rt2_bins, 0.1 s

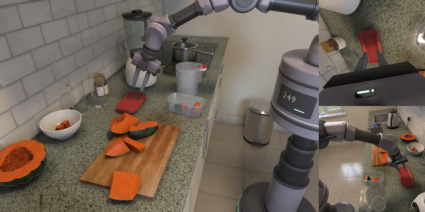R 627 -422 102, 27 -25 -93, -64 67 -37, 31. Camera 961 468 547, -38 -78 -50, -89 45 -3

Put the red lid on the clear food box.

0 133 124 118 127 124 130 189
